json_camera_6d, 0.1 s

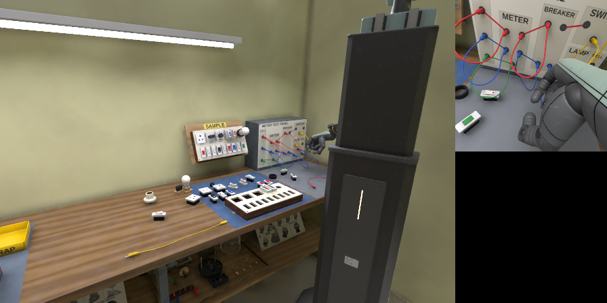R 511 12 1513, -39 91 9, -41 -27 87, 10, tips 22 35 128, 24 77 131, 8 52 89, -13 49 80. Base. Camera 551, 0 -96 -26
{"arm": {"position": [0.511, 0.012, 1.513], "rotation": [-0.822, -0.305, -0.481, -0.412, -0.266, 0.872], "gripper": 0.010, "thumb": [0.022, 0.035, 0.128], "index": [0.024, 0.077, 0.131], "middle": [0.008, 0.052, 0.089], "ring": [-0.013, 0.049, 0.080]}, "base": [0.000, 0.000, 0.000]}

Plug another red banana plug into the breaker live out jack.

{"arm": {"position": [0.503, 0.047, 1.478], "rotation": [-0.679, -0.247, -0.691, -0.653, -0.225, 0.723], "gripper": 0.010, "thumb": [0.023, 0.035, 0.128], "index": [0.023, 0.077, 0.130], "middle": [0.007, 0.052, 0.089], "ring": [-0.013, 0.048, 0.079]}, "base": [0.000, 0.000, 0.000]}
